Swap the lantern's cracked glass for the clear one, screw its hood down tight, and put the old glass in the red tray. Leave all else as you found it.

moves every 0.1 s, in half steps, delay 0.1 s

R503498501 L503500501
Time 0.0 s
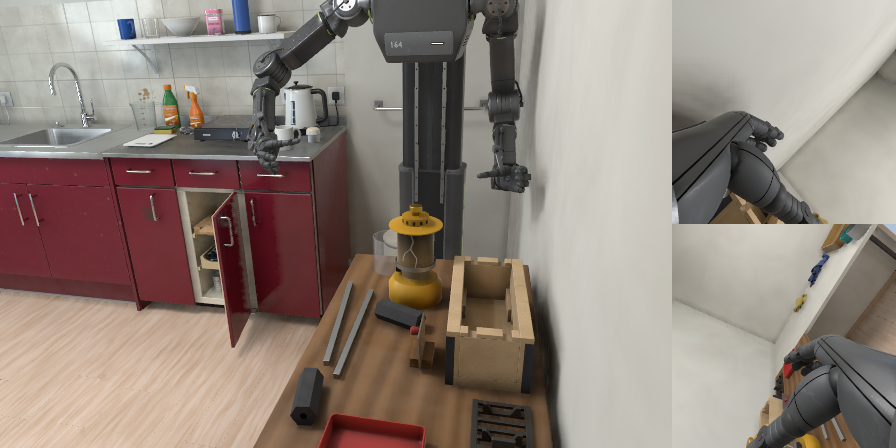C521 R464579578578483440445526421081t513490603i518589604m503590605r489590602l476588586e449542684 L589593551424482437435522572081t513510603i518411604m503411605r489410602l476412586e622573657

B501497503
B502491511
B504482523
B507472534
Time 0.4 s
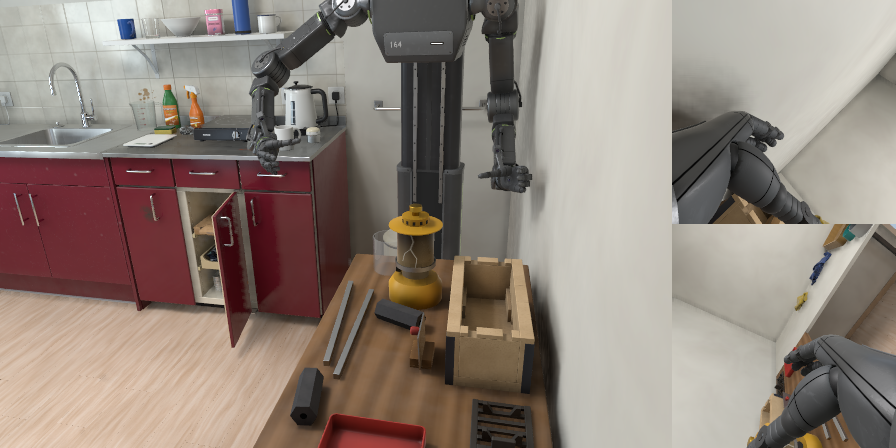C521 R464579576579483442446526420081t513490603i518589604m503590605r489590602l476588586e447542682 L591594551426482435433522571081t513510603i518411604m503411605r489410602l476412586e621573658

B510464544
B511457552
B513451560
B515447566
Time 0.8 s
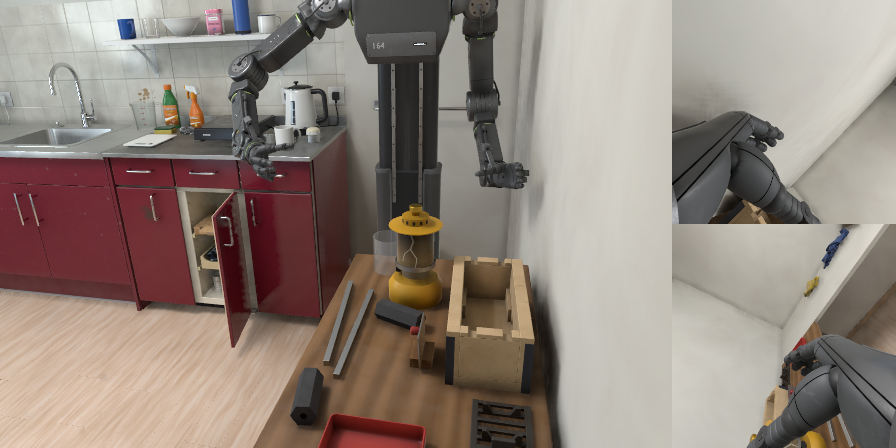C521 R462579564587483453458526413081t513490603i518589604m503590605r489590602l476588586e432542668 L590594557436482426424522561081t513510603i518411604m503411605r489410602l476412586e608573666

B517444570
B517442572
B517441573
B517443572
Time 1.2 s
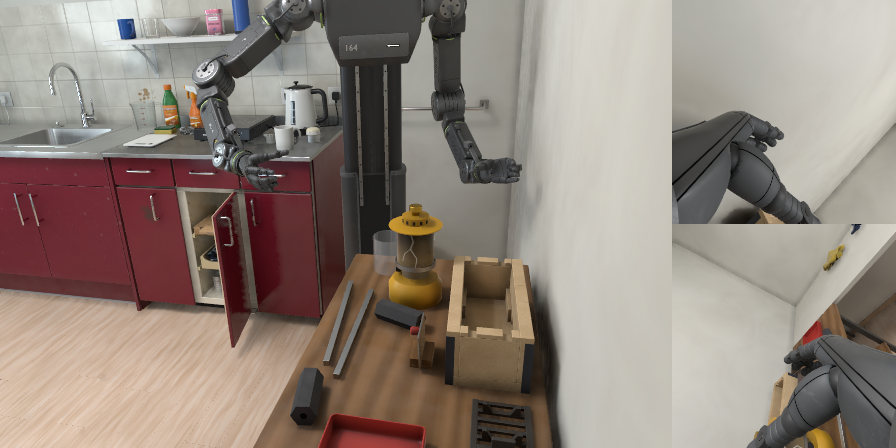C521 R463579542595483476481526405081t513490603i518589604m503590605r489590602l476588586e407542633 L589594567456482412411522540081t513510603i518411604m503411605r489410602l476412586e577573677

B516445569
B514449563
B513454557
B511461549
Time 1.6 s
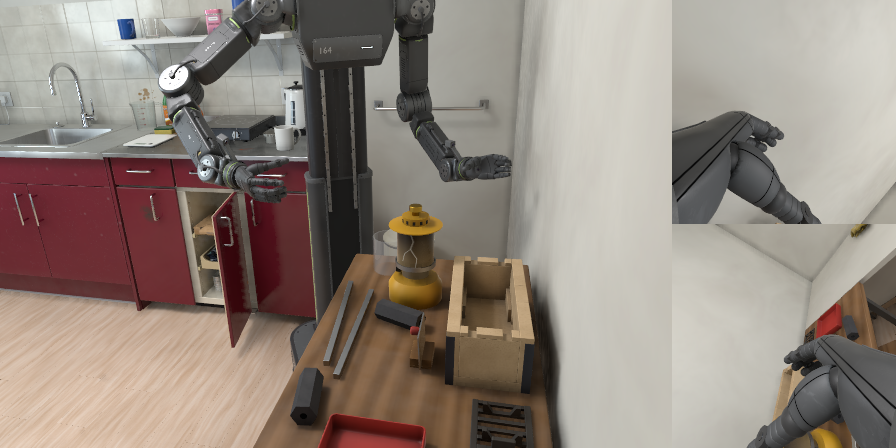C521 R467580527598483493498526403081t513490603i518589604m503590605r489590602l476588586e397542610 L587594574472482406406522524081t513510603i518411604m503411605r489410602l476412586e559573680

B508468540
B506476529
B504485518
B501494507
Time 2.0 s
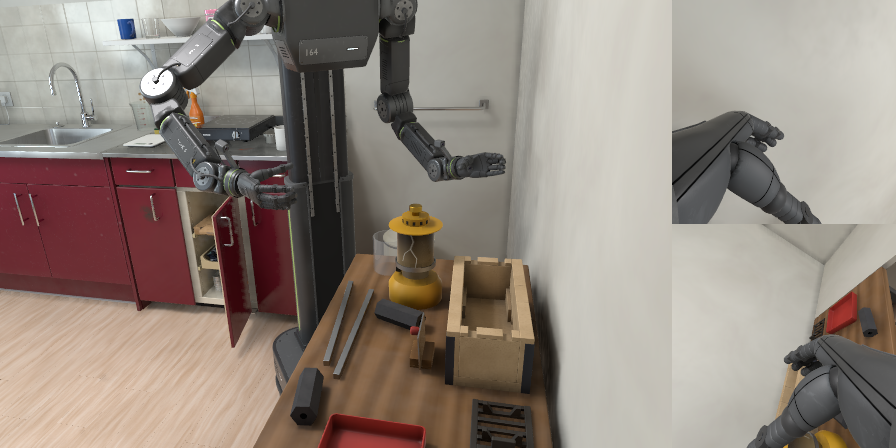C521 R471580517598483504509526404081t513490603i518589604m503590605r489590602l476588586e392542591 L585594577482482403403522514081t513510603i518411604m503411605r489410602l476412586e543573680

hold
hold
hold
hold
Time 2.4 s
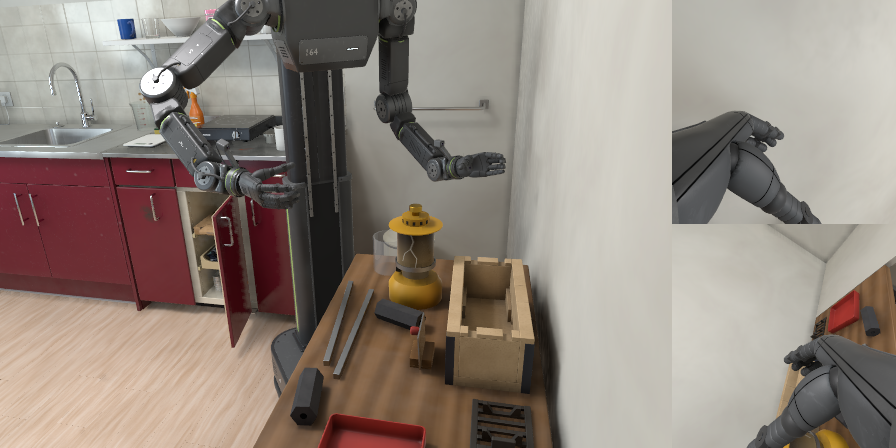C521 R472579518598483505509526404081t513490603i518589604m503590605r489590602l476588586e391542589 L586594578483482403403522513081t513510603i518411604m503411605r489410602l476412586e542573680

hold
R498502501 L499502503
R502510504e500514500 L502512504e500514500
R502526506e500528500 L502528506e500530500
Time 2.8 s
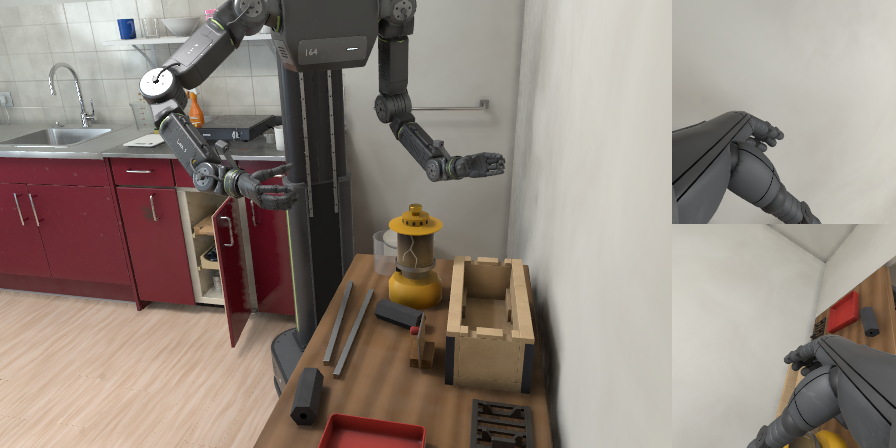C521 R471580517598483505509526404081t513490603i518589604m503590605r489590602l476588586e392542589 L585594578483482403403522513081t513510603i518411604m503411605r489410602l476412586e542573680

R502542504e500544500 L503544503e502544499
R501556502e504554498 L501556502e502550495
R501560502e506558499 L500560500e504552494
R501556502e504554500 L500556500e500552496
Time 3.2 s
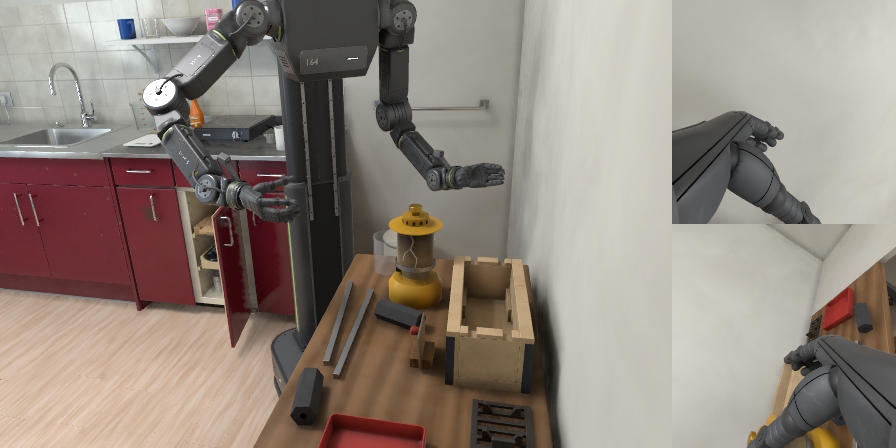C521 R471588517598483505509526404081t513490603i518589604m503590605r489590602l476588586e392548589 L585602578483482403403522513081t513510603i518411604m503411605r489410602l476412586e542580680

R502550504e500550500 L501550502e500550500
R502546504e500550500 L502548504e500550500
R502546504e500548500 L502548504e501550502
R501548502e500550500 L502550504e500550500
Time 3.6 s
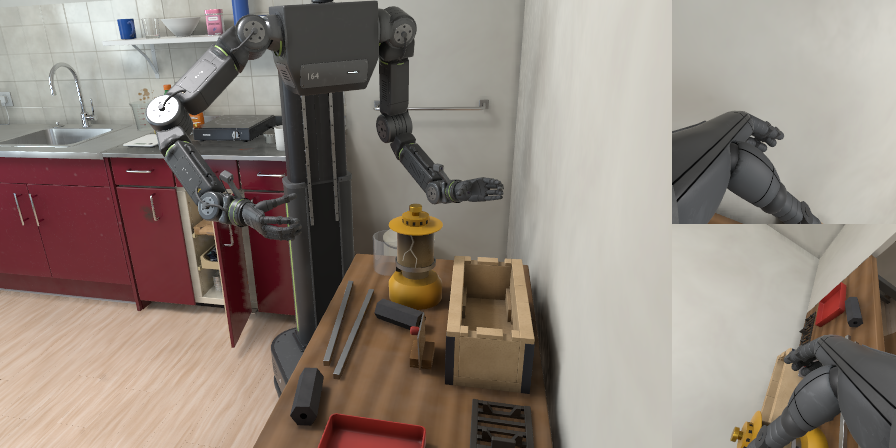C521 R471598518598483505509526404081t513490603i518589604m503590605r489590602l476588586e392558589 L585612578483482403403522513081t513510603i518411604m503411605r489410602l476412586e542589679

R501548502e500550500 L501550502e500550500
R501548502e500550500 L501548502e500550500
R501548502e500550500 L501548502e500550500
R501542502e497546499 L499542503e497550503
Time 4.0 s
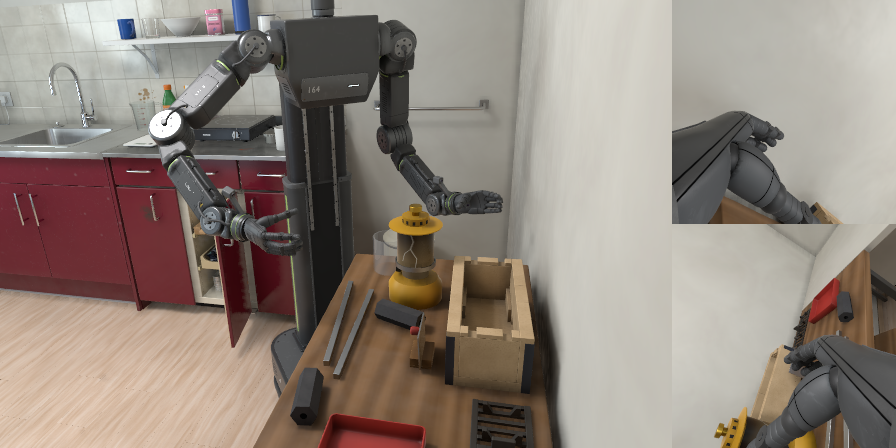C521 R471607517598483505509526404081t513490603i518589604m503590605r489590602l476588586e392567589 L585621578483482403403522513081t513510603i518411604m503411605r489410602l476412586e542598679

R501530502e494538501 L499532503e496544506
hold
hold
hold
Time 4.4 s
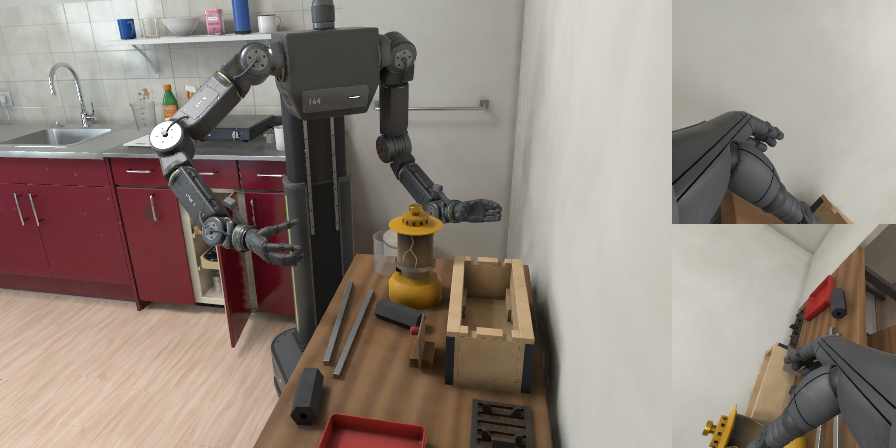C521 R471612517598483505509526404081t513490603i518589604m503590605r489590602l476588586e391574589 L585626578483482403403522513081t513510603i518411604m503411605r489410602l476412586e542606680

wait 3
Rr500498500
Ri501500500m501500500r500479500l501492504
Ri502500500r501454487l503466504
Rm502500500r502451465l506448486
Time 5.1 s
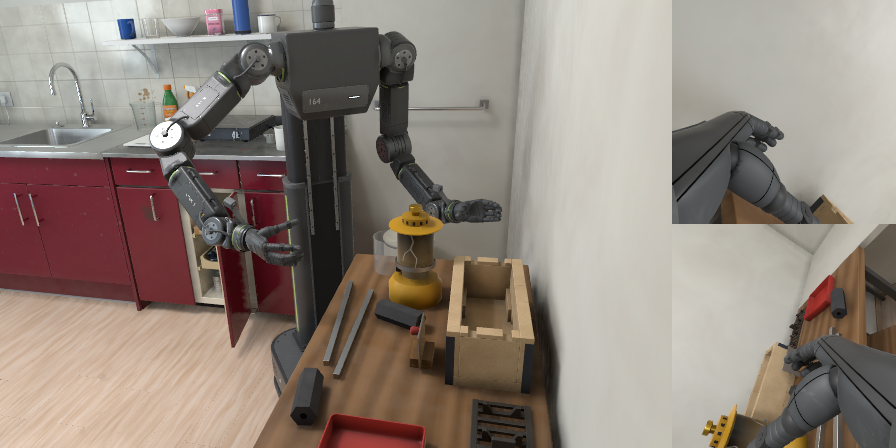C521 R471612517598483505509526404081t513490603i518589604m504590605r489583603l477586587e392574589 L585626578483482403403522513081t513510603i518411604m503411605r489410602l476412586e542606680

Rr502469455l505458464
Rr501491470l503481464
Rr500499487
Rr500500496
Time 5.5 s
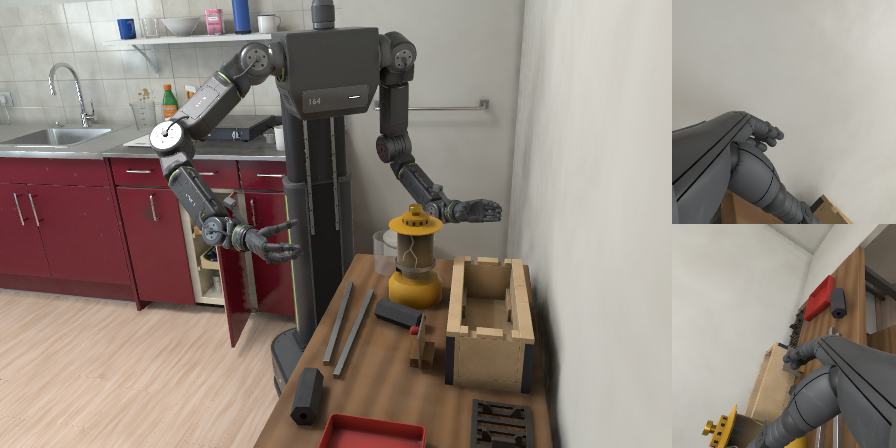C521 R471612517598483505509526404081t513490603i520589604m505590605r491534559l482532558e392574589 L585626578483482403403522513081t513510603i518411604m503411605r489410602l476412586e542606680

R503496503499500503500t500501500i500499500l500500496 L497498499502500499500
R517490504500502511500m500499500l500501498 L482494484509502501500
R530482504501502523500t500503501i500498501m500497500l500500498 L462488466518504501500
R548474506504504535500m500497500 L445484452527506502500
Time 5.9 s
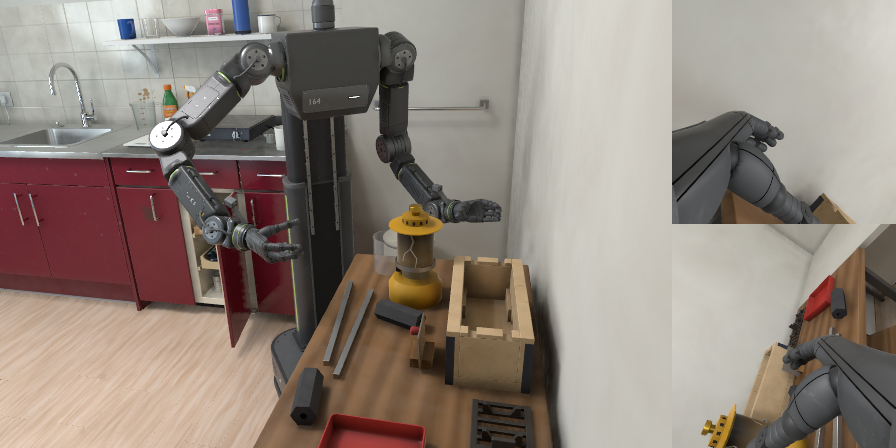C521 R473611518599487504507526404081t513491603i520588604m505589605r492534555l482533551e390573589 L583626576482485403403522514081t513510603i518411604m503411605r489410602l476412586e540606680

R557468506504504544500t500504501i500496501m500497500 L437482444533506501500
R565464509504504550500t500507502 L433482440536506502500
R562464508503504549500t500521503i500491502m500491501r500500498l500501498 L436482442532506504500e462500482
R542476506502504534500t500506501i500498500m500497500r500499500l501500500 L458486464520506502500e485500489
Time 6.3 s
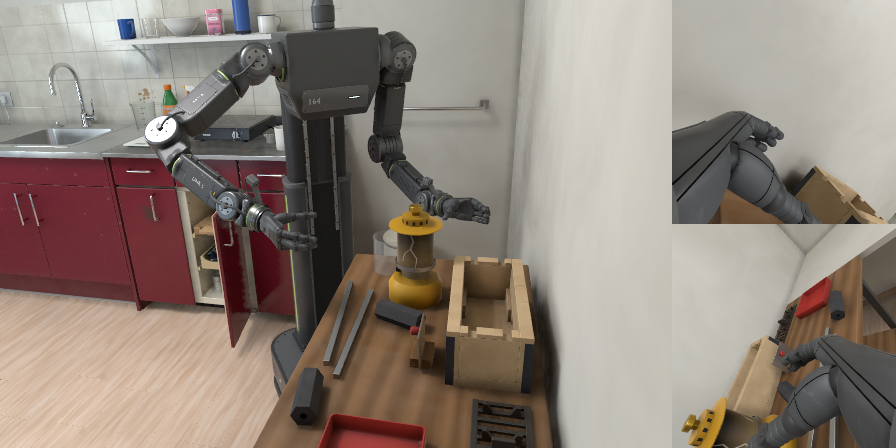C521 R482607518600509502499529404077t513495605i520584606m505586605r492534555l482532550e389570588 L573624567479502402404518521081t513510603i518411604m503411605r489410602l476412586e533606679

Rt500516500i500492501m500491500r500500499l501500499 L480492485e512502502
R506496504t500489498i500504499m500503500r500500501l500500501 Le525502509
Rm500504500 L499500503e535502511
Le540500511
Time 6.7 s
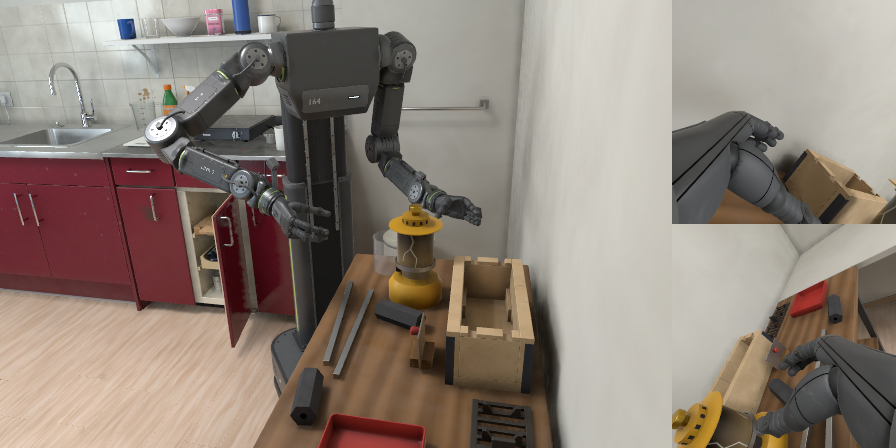C521 R487605518597524500493530405058t513508606i520578607m505579606r492534555l482533549e390570587 L568622562477511403404515525081t513510603i518411604m503411605r489410602l476412586e533606678

L501500502e548500510
Le558500512
L503498501e572498510
L501498502e588492508
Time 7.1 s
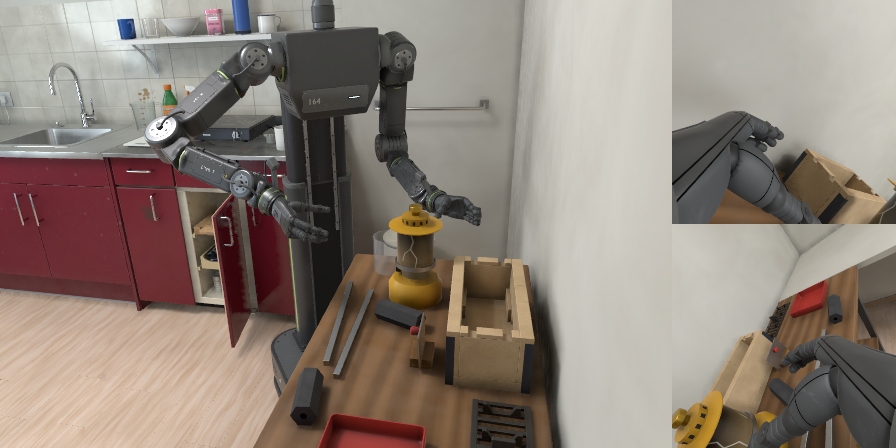C521 R487605519597524500493530405076t513496605i520584606m505584606r492534555l482533550e390570587 L568622562477511403404515525081t513510603i518411604m503411605r489410602l476412586e541606680

R503496501i500499500m500499500 L500498500e601488502
R521488504502500514500t500503501 L483496486512502502500e556496489
R545478504503502532500t500518502i500492501m500491500r500500498l501500498 L460492463522504501500e502506473
R561468506504504546500t500502500i500498500m500497500r500500501l501500500 L439482444529506503500e477512457
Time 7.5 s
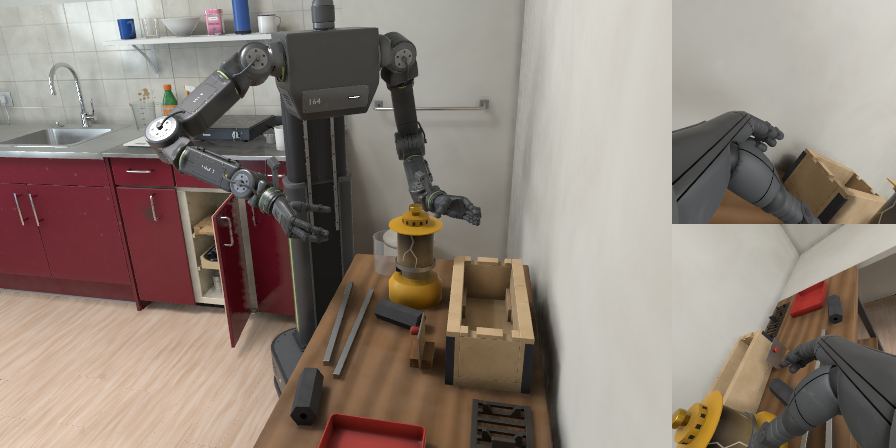C521 R489604519596529500491530405073t513497605i520582606m505583606r492534555l482533550e392570584 L566622560477515404404514525081t513510603i518411604m503411605r489410602l476412586e555605679

R566466507504506550500t500498498i500498499m500497499r500500501 L431478436531508502500
R570462507503506553500t500494498i500499499m500499500r500500501l500500501 L429480435536510502500
R573464508503506553500t500500499i500497500m500497500 L429482437536510502500
R573464508503506553500t500503500i500497500m500497500 L436484442534508503500
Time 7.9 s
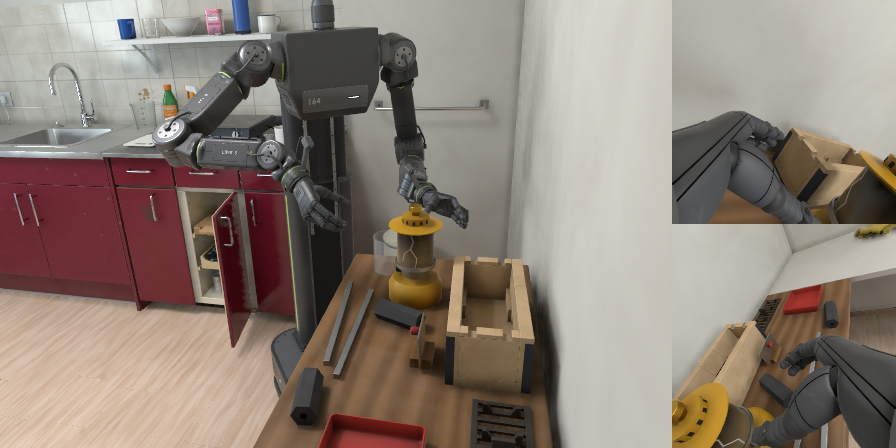C521 R499600519585553498481528406066t513500605i520578605m505578605r492534556l482533550e400571577 L555619550473530408405508530081t513510603i518411604m503411605r489410602l476412586e554607671

R573464508505504552500t500508501i500496501m500496500r500500499e611482424 L445486452529508503500
R572466510504504550500t500500499i501500500m500499500r500500499e612448417 L461490469520506500500e511498445
R572466510504504550500t500502500i500497500m500497500r500501500e609382403
R572468510504504550500t500502499i500498499m500496500r500500501e618320404
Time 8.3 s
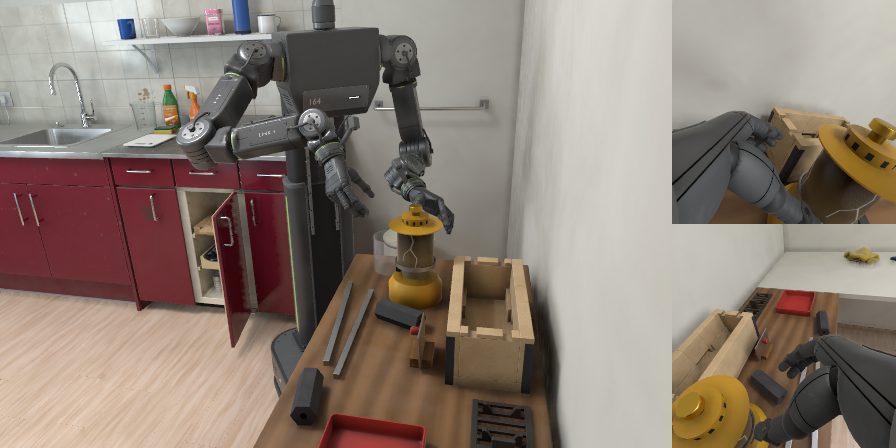C521 R512595520564577498470523407057t513505605i520575606m505574605r492534555l482533550e419568563 L545618541469546417406500535081t513510603i518411604m503411605r489410602l476412586e556607658

R568466506503506553500t500504500i500497500m500496500e632292426
R564464501503506553500t500504500i500496500m500496500e654298462 Le502498499
R563462499501506554500t500507500i500496500m500496499r500500499e665326499
R565466500503506553500t501521497i499490499m500490498r500500498l500500498e678362530
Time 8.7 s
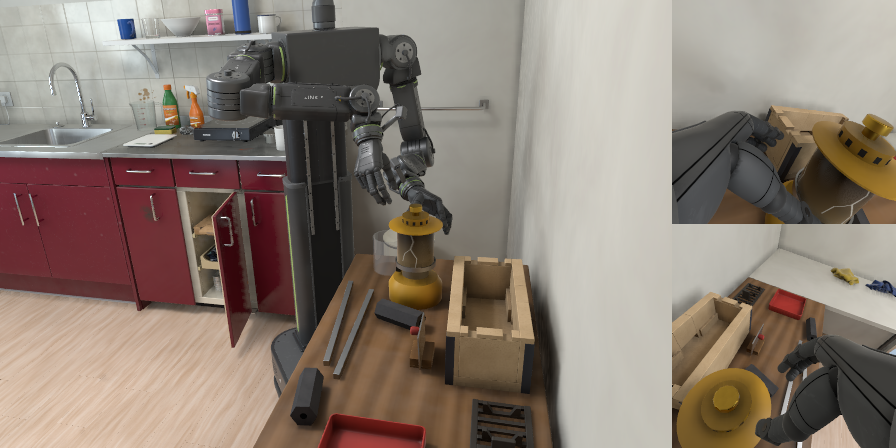C521 R524591522537593499462514409051t513507604i520571606m505570605r492534556l482533550e442536550 L544618540469547417406500535081t513510603i518411604m503410605r489410602l476412586e557606657

R566472502503506553500t500501500i500498500m500498500r500500499l501500500e680400555
R558490503503506542500t500502500i500498500m500499501r500500501l500500501e654446560
R542514506501504528500t499495501i501499500m500501501r500500501l500500501e604494545
R519524505499502513500e558516523
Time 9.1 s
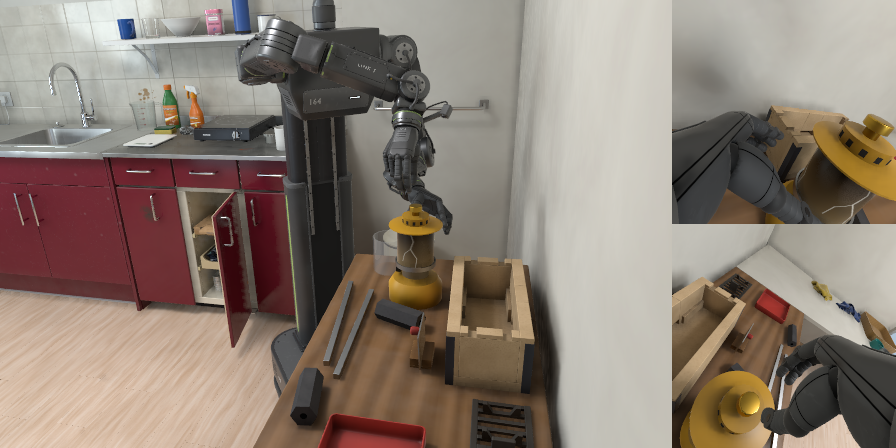C521 R535587521506600500455503411037t513516604i519566605m505565605r492534555l482533550e472516557 L545618540469547417406500535081t513510603i518411604m503410605r489410602l476412586e557607657

R503520503
hold
hold
hold
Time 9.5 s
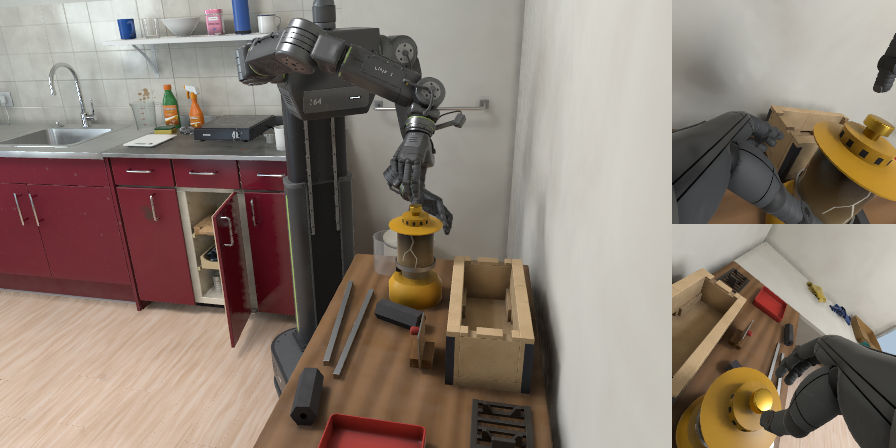C521 R537590522500600500454500411037t512515605i520564605m505565605r492534555l482533550e479517560 L545618540469547417407500536081t513510603i518411604m503410605r489410602l476412586e557607657

R499498503
hold
L498498501
R497498503 L497496503
hold
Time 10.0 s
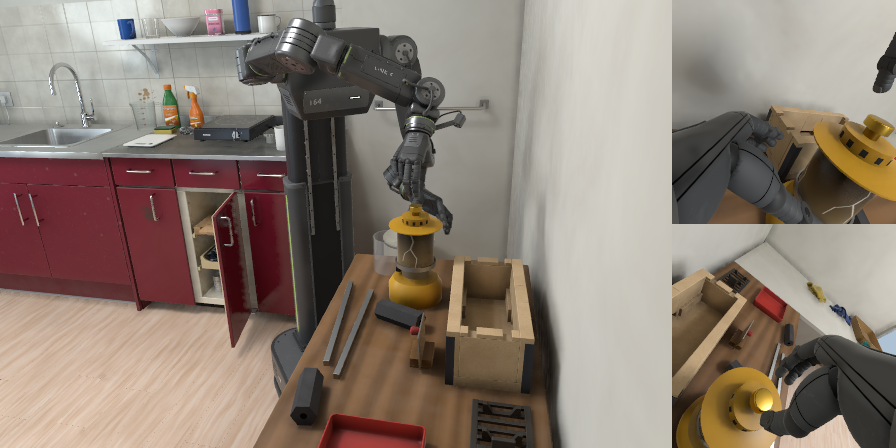C521 R537590522500600500455500411037t512515605i520564605m505565605r492534555l482533550e479517560 L545618540469547417407500535081t513510603i518411604m503410605r489410602l476412586e557607657

hold
hold
L497502497
L489510479e497496473
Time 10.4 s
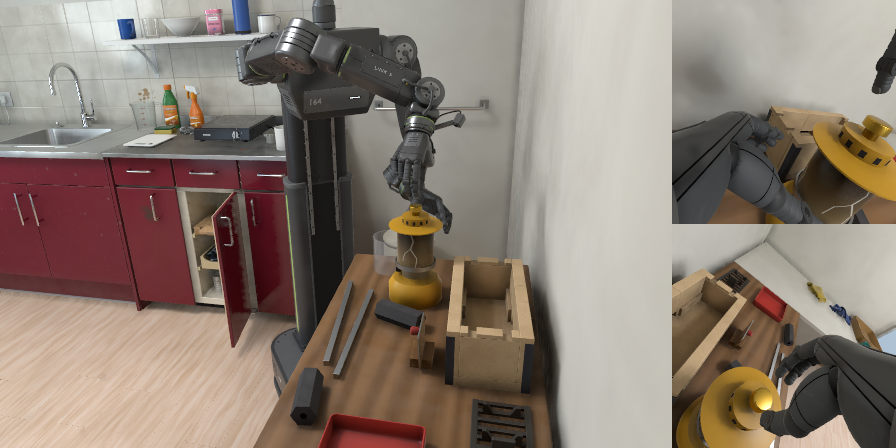C521 R537590522500600500455500411037t512515605i520564605m505565605r492534555l482533550e479517560 L544617541469547417407500536081t513510603i518411604m503410605r489410602l476412586e557607657

R496498502 L479522457e499494448
L473530438e492492430
L471532428
L472522434
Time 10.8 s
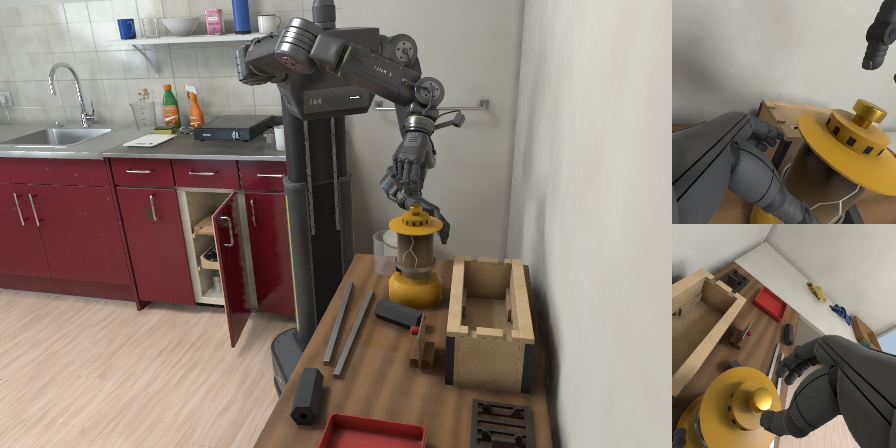C521 R537590522500600500455500411037t512515605i520564605m505565605r492534555l482533550e479517560 L541622532469547417406500535081t513510603i518411604m503410605r489410602l476412586e557606650

L475512446t500498501i500502501m500503500r500503500l500502501
L483504466t500496501i500505501m500505500r500505500l500503502
R499500503m500499500 Lt500496501m500505500r500505500
R499510503 Lt500494500i500502500m500505500r500505500
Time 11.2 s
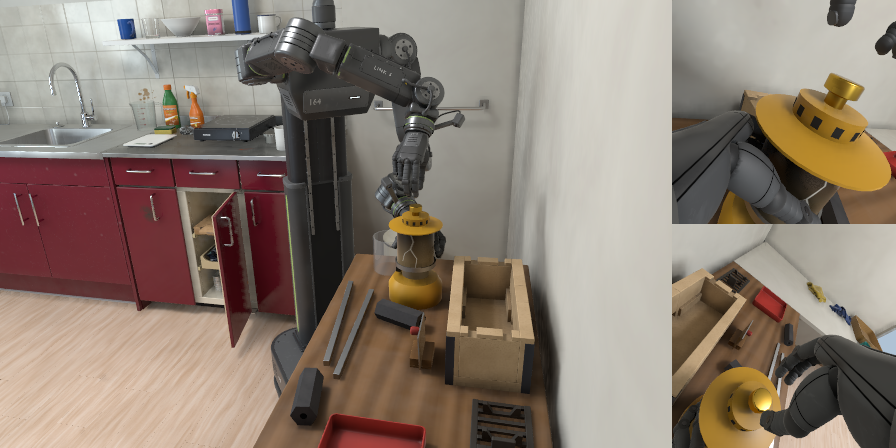C521 R537590522500600500455500411037t512515605i520564605m505565605r492534555l482533550e479517560 L538624523469547417406500535081t513508604i518414605m503414605r490414602l476414587e552604640

R499522503 L498500501t500498500i500499500m500505500r500505500l500503502
R498530501e502532495 Lm500505500r500505500l500504502
R497534499t500501500e502536495 Lt500493502i500506501m500501500r500504500l500505502
R497534499500500500500i500499500e498534496 L498500501t500485503i500511502m500502501
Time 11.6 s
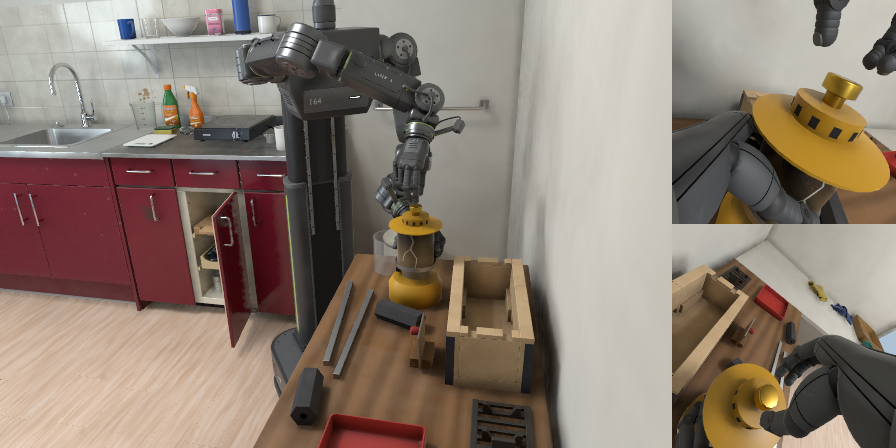C521 R537595522500600500455500411037t512515605i520564605m505564605r492534555l482533550e479521559 L538624523469547417406500535078t513506604i518415605m503417605r490420602l476419589e552604639

R496532502e503534497 Lt500479502i500511501m500504500
R497520503 L498504501m500505500r500503500
L498506501
R498502501 Lt500482502i499509502
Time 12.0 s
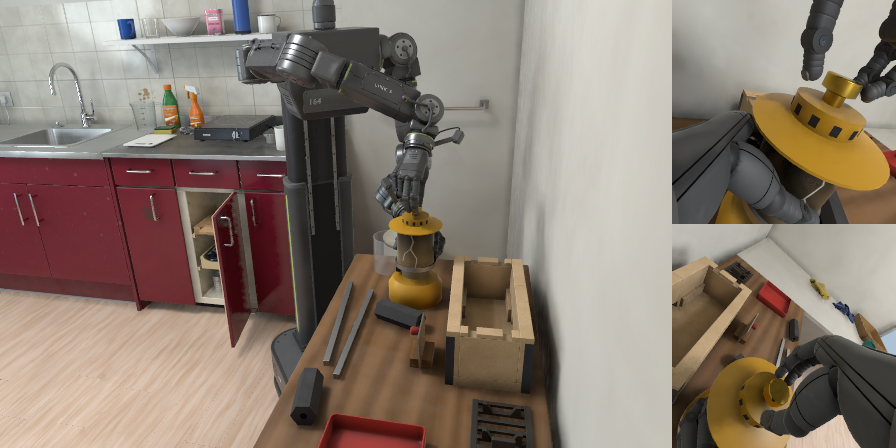C521 R537599522500600500455500411035t512515605i520563605m505564605r492534555l482533550e479525559 L537625523469547417407500536075t513504605i518417605m504417605r490419602l476421590e552604639

Lr500504501
hold
Lt498482502
hold
Rt500503500i500498500m500497500
Rt500509500i500492500m500492500
R500500500t500512500i500489500m500488500
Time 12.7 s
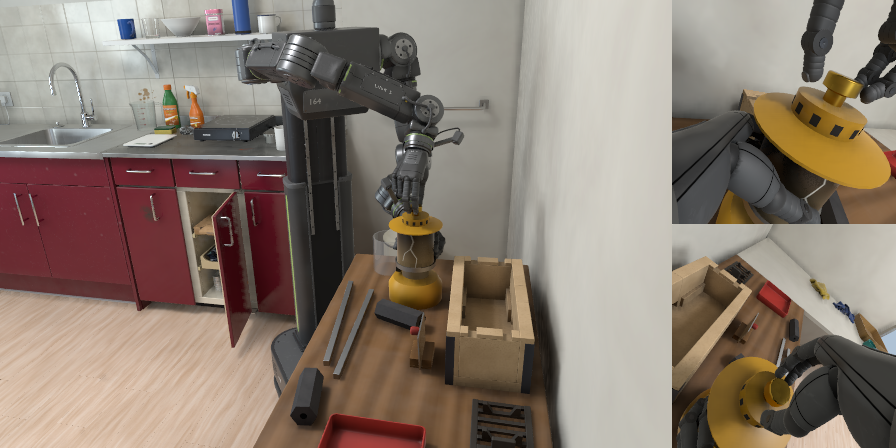C521 R537599522500600500455500411034t513516605i520563605m505563605r492534555l482533550e479525559 L537625523469547417407501536075t514504605i518416605m504417605r490420602l476421590e552604639

Rt500504499i499499500m500498499
Rt501512496i498495498m500495497r500500498l500500498 Lt497482501r500503500
Rt503526489i498489496m499489494
Rt504531485i498483494m499484493r500500497l501500498
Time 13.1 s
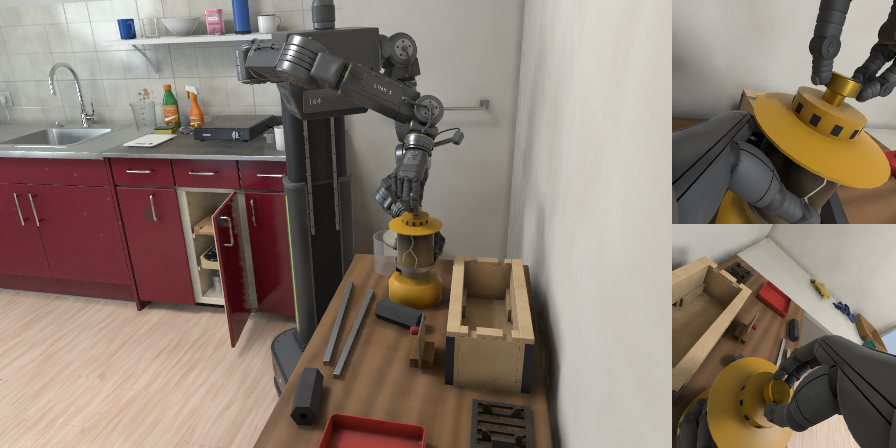C521 R537599522500600500455500411022t512524604i520558605m505558605r492534555l482533550e479525559 L537625523469547417407501536075t514504605i518416605m504417605r490419602l476421590e552604639

R498500501l501501498
R498502501500496500500t505531485i498480494m500482493r500500498
R498502501500476500500r500500498l500500498
R498502501500454500500t504532484i497481493r500500498l500500498
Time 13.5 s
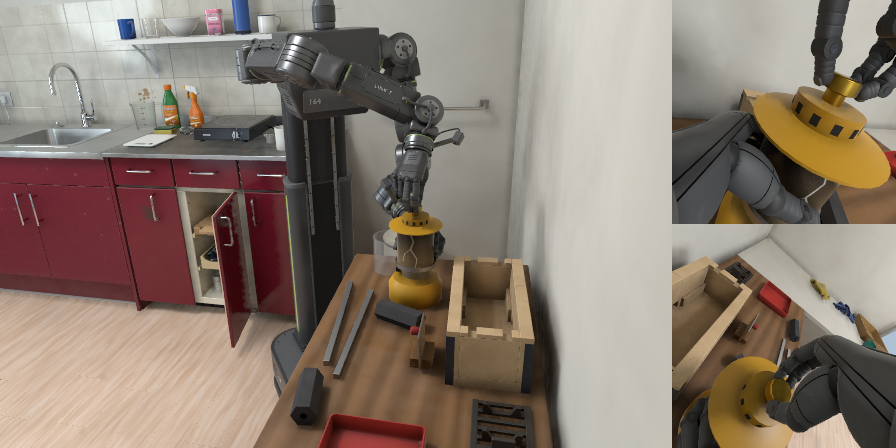C521 R537599522500600500455500411019t512526603i520557605m504557604r492534552l482534547e479525559 L537625523469547417407501535075t514504605i518416605m504417605r490419602l476421590e551604639

R501502502500438500500r500500498 Lt496483501
R501502502500434500500e445494478
R501502502500432500500m500485493r500501498l500500498
R501502502502430499500e436508477
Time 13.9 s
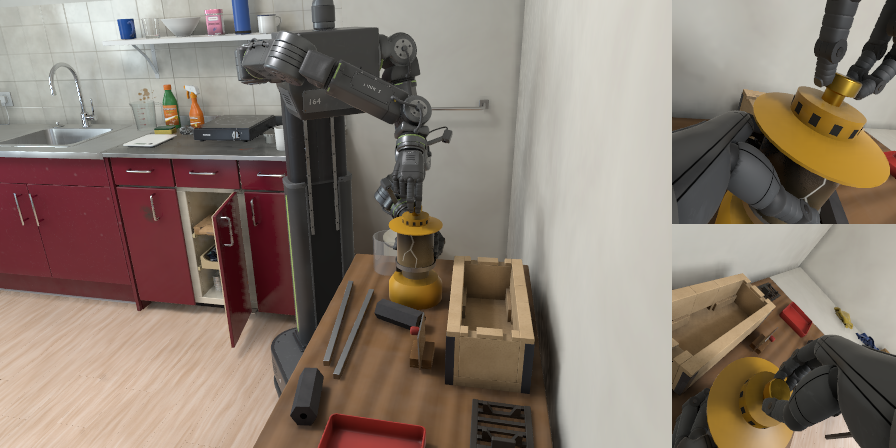C521 R536599522500600499485499401018t518525604i518558605m504555604r492534550l482534545e472523556 L537625523469547417406501535075t514504605i518416605m504417605r490419602l476421590e551604639

R502502504500430500500t495532484i499480493m501487494l500501498e437514479
R502500504500434500500t492531484i500479492r500501499
R504500505500454500500
R504500505t489531484
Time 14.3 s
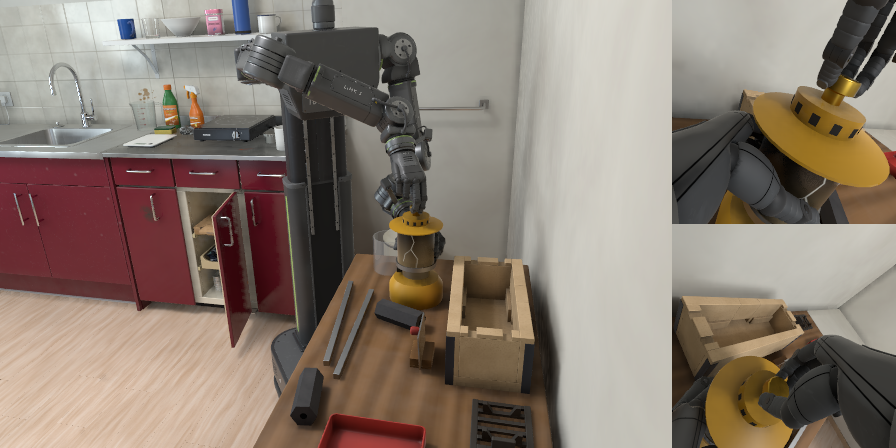C521 R536599521500600500526500403017t522527603i518558605m504554604r492535548l482535543e461524552 L537625523469547417406501535075t514503605i518416605m504416605r490419602l476421590e551604639

R504500505500490500500 Lt495484501i500510502m500506501r500504501
Rt498531485i496482494m499483493r499501499
Ri496485495m499480492
Rt508527488i497487496m499483494
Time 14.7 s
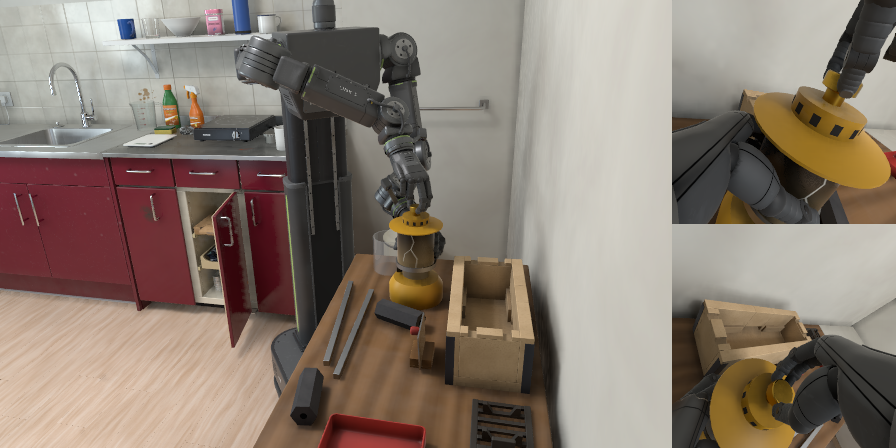C521 R537599522500600499536499407017t505527603i522555604m505559605r492535547l482535543e459524552 L538625523469546417406501535075t513504605i518416605m504417605r490420602l476421590e551604639

Rt508520493i498491497m500487496
Rt507512497i498495499m500491498
R496498502t506508498i498496499m500493498
R496496502t505505499i498497499m499494498
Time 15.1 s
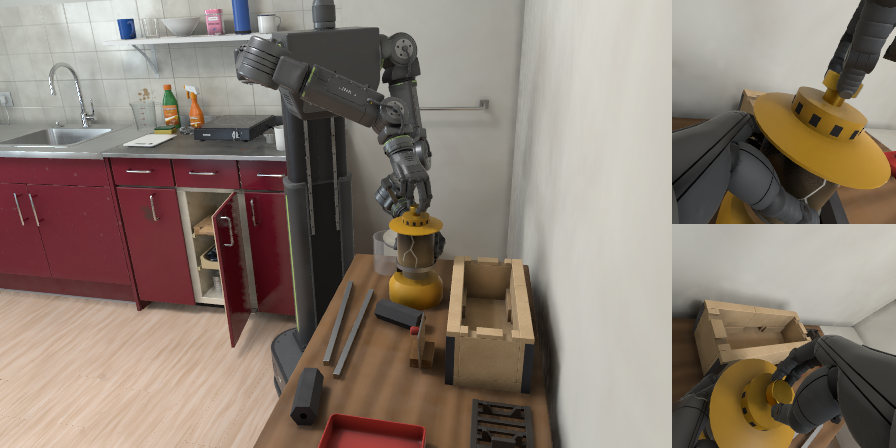C521 R537599522500600499536499407019t507526603i521556605m506559605r491536547l482535543e459524552 L538625523469547417406501535075t513504605i518416605m504417605r490420602l476421590e551604639

R496490502t504503500i499498500m499495499
R497484503t503502500m500496499r500500501l500500501
R499478503t502501500i499498500m500497500
R499474503i499498499m500498499
